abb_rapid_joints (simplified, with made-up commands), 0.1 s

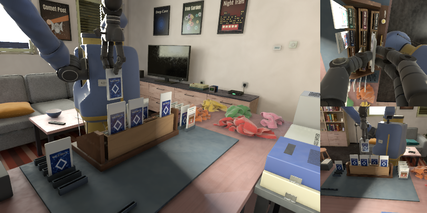R joints 146 29 -105 123 -74 49 -21, 512 -59 352, -2 0 -100, -90 -43 1, 1, tips 0 -13 176, 15 11 178, -15 11 178. Torso joints 469. Base. Camera 1341 -219 436, -87 40 -28, 41 91 4
MoveAbsJ [146.3,29.2,-104.9,123.0,-73.8,48.9,-20.9], v10, fine, tool0;
g_MoveTo 1.3;
Set_thumb [0.0,-12.5,175.6];
Set_index [15.2,11.5,177.9];
Set_middle [-15.2,11.0,178.1];
Set_torso [469.1];
Set_base [0.0,0.0,0.0];

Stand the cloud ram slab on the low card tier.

MoveAbsJ [148.8,31.8,-113.2,122.7,-73.5,47.7,-28.3], v400, fine, tool0;
g_MoveTo 0.0;
Set_thumb [0.0,2.8,168.2];
Set_index [15.2,-0.9,172.6];
Set_middle [-15.2,-2.5,172.4];
Set_base [0.1,0.0,0.0];
